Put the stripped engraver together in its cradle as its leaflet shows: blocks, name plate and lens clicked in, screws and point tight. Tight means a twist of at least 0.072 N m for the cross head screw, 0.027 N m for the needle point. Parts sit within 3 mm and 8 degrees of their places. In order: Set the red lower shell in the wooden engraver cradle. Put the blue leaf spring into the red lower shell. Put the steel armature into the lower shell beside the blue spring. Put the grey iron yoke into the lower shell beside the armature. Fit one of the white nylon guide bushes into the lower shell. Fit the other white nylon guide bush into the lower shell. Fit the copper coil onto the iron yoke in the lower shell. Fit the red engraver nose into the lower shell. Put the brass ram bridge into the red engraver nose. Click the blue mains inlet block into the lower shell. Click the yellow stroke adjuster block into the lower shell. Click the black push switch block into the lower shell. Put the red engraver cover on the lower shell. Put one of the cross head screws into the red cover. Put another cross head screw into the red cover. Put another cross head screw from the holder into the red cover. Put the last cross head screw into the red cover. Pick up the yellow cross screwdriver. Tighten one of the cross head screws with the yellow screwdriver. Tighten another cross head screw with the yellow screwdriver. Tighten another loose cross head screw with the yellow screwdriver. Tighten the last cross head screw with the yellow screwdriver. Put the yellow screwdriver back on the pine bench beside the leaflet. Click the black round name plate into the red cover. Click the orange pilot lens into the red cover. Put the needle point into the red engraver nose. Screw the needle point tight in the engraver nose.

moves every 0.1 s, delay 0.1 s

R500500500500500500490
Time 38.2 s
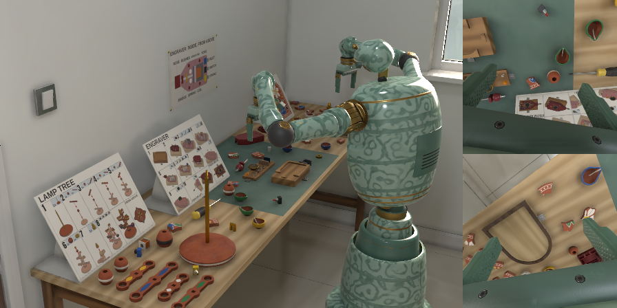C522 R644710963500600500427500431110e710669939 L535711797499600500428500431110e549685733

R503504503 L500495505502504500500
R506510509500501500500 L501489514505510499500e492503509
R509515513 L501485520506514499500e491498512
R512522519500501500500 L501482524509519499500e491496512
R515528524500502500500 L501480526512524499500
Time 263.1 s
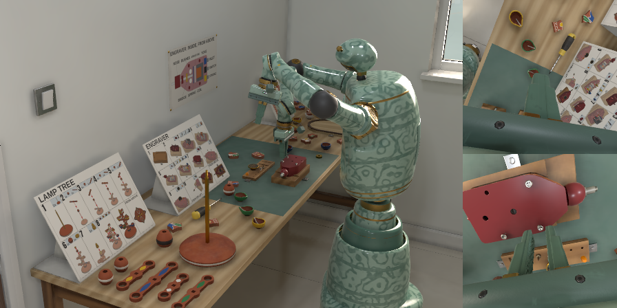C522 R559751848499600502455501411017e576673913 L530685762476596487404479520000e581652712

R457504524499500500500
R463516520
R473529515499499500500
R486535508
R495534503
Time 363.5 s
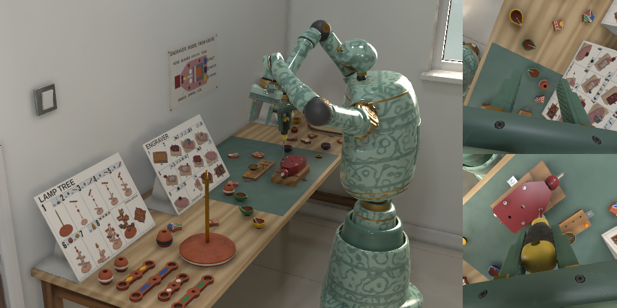C522 R561721846503600496424500435031e598626893 L531685763476596487404479520048e577658712

R501492501500471500500e483521530
R502496500500454500500e471539539
R499499501500447500500e472542532
R498499501500445499500
R501499500500445499500
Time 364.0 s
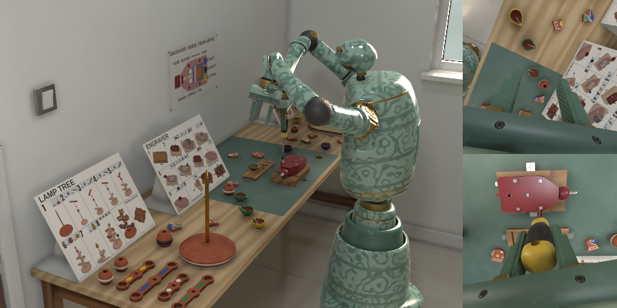C522 R561719847505600499484500401031e589639907 L531685763476596487404479520048e577658712

R502500500500445500500
R501500501500445500500
R500500501501445500500
R500500500501445500500
R500500500501445500500
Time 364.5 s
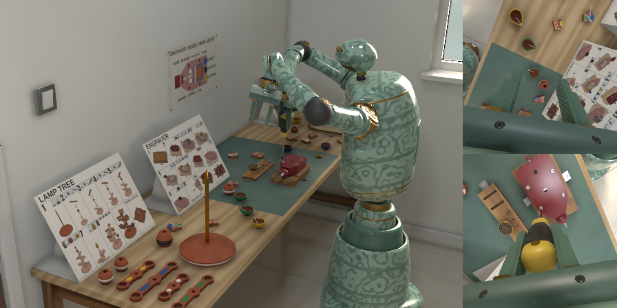C522 R561719847503600505578501437031e582652911 L531685763476596487404479520048e577658712

R500500500500445499500
R499500500500444499500
R500500500500445500500
R500499500500445500500
R500499500500445500500
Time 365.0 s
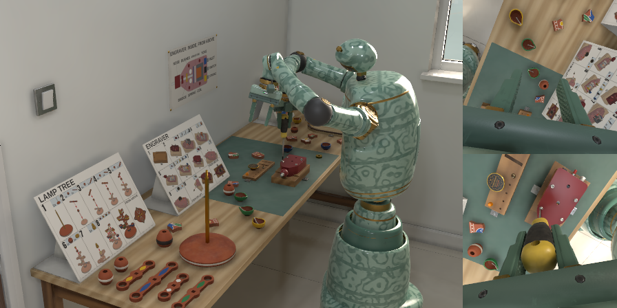C522 R560719847497600506593501535031e578664914 L531685763476596487404479520048e577658712

R500500499500445500500
R500500499500445500500
R500499499500444500500
R501499499500445501500e497530500
R501500499500445501500
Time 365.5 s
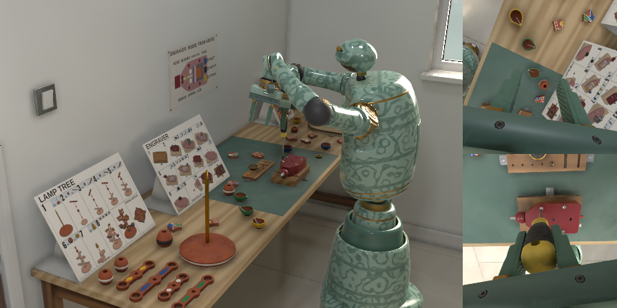C522 R560718847493600500506500600031e576682915 L531685763476596487404479520048e577658712

R501500500501444500500e499522499
R501500500501444500500e501511501
R501500499500445500500e501508501
R501500499500445500500e501506501
R501499499500445500500e500503501
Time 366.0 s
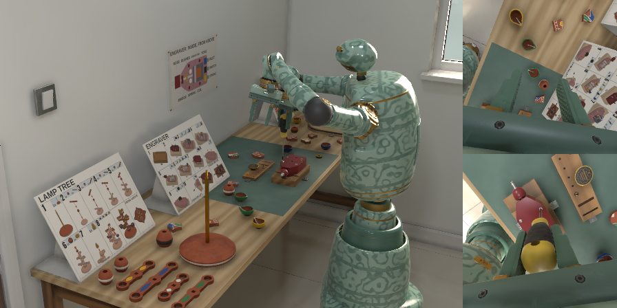C522 R560719847495600496423499563031e576688915 L531685763476596487404479520048e577658712

R502499500500444500500e500502500
R502499500500444500500e500503499
R501499501500445500500
R501500501500445500500
R502500500500448500500
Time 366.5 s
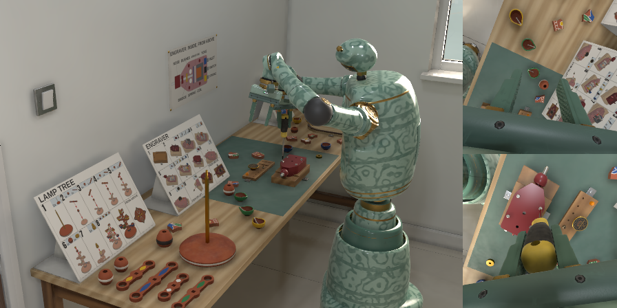C522 R560719847501600494406499465031e576691915 L531685763476596487404479520048e577658712

R501499500501468500500
R501499500501489500500
hold
hold
R500500500
R500502499
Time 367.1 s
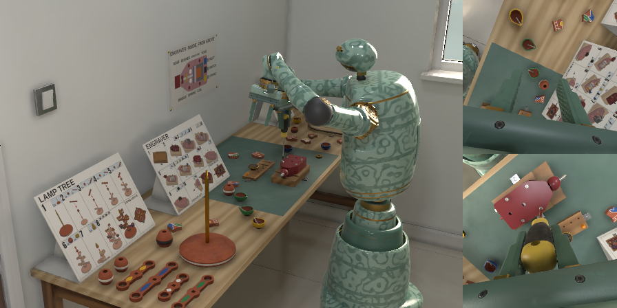C522 R561719847504600496427500431031e575694912 L531685763476596487404479520048e577658712

R501504499
R501506500
R501508500
R501507500500505500500
R500505500500512500500
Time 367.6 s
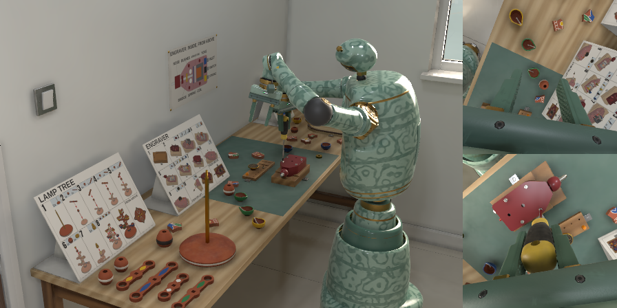C522 R561721847504600496427500432031e575697912 L531685763476596487404479520048e577658712

R500504500500530500500
R499504500500547500500
R499503500500554499500
R499503501500556499500
R499503501501556499500
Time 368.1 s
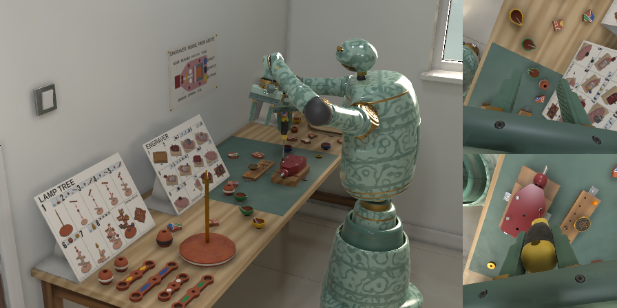C522 R560721847501600494401500487031e576691915 L531685763476596487404479520048e577658712

R500504501501556499500
R500504501501556499500
R500504501501557499500
R500504501501557498500
R501504501501556498500
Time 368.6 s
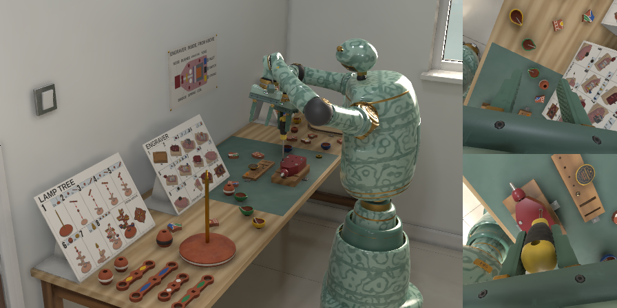C522 R560721847495600496439500579031e577677919 L531685763476596487404479520048e577658712

R502503500500556499500
R502503500500556499500
R502504500500556499500
R502504500499557499500
R502503500499556499500
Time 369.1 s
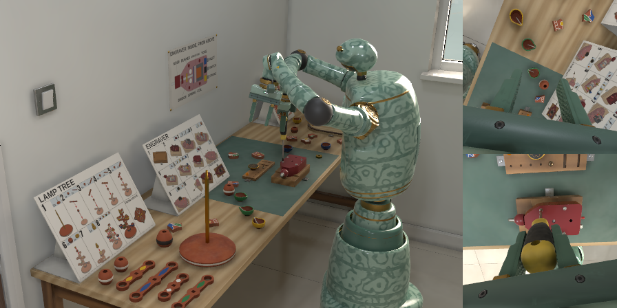C522 R560721848494600503547500588031e581658915 L531685763476596487404479520048e577658712

R501504499499556499500
R501504499499557499500
R502503499499556500500
R501503499499556500500
R501503499499556500500
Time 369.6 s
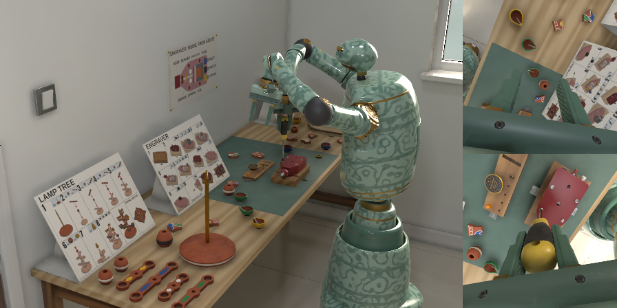C522 R560721848499600506599500514031e584648910 L531685763476596487404479520048e577658712

R501504499499557500500
R501504499499557501500
R501504499499557501500
R500503498499556501500
R500503498500556501500
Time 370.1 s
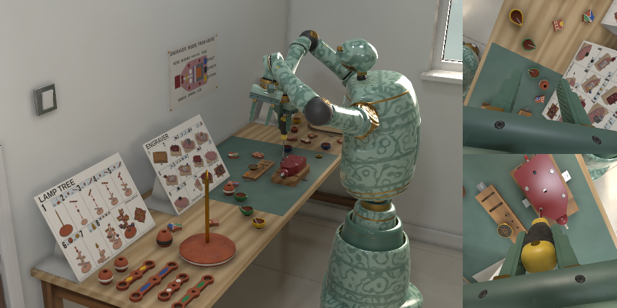C522 R561721847504600503561500421031e589637903 L531685763476596487404479520048e577658712

R500503498500556501500
R500503499500556501500
R500503499500556501500
R499503499500557501500
R499504499500553501500
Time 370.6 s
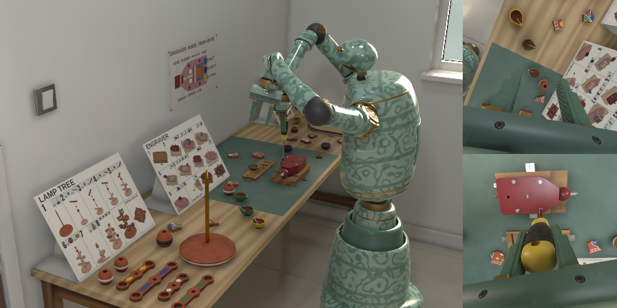C522 R561721846505600498454500411031e597627893 L531685763476596487404479520048e577658712

R500504499500533501500
R500504500500512501500
hold
hold
R500497500500497500500e495506512
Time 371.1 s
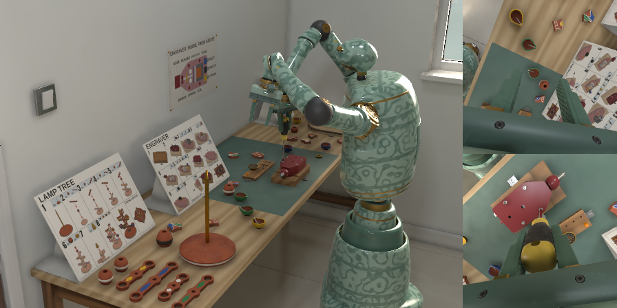C522 R561721846503600496423500436031e599625892 L531685763476596487404479520048e577658712

R500492500500490500500e492510521
R501492500500471500500e482523533
R502496500500454500500e472538538
R500499501500447500500e474539529
R499500501500445499500
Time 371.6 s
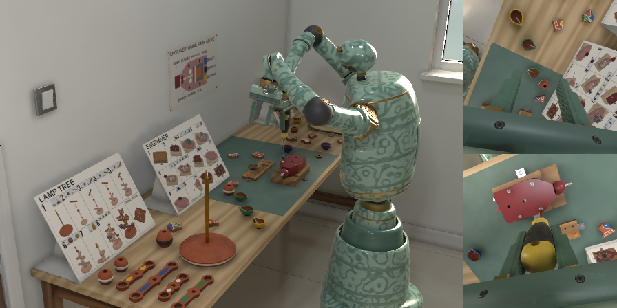C522 R562719846504600498455500411031e591635904 L531685763476596487404479520048e577658712

R500500501500445499500
R501499501500445500500
R501499501501445500500
R500500500501445500500
R500500500500445499500
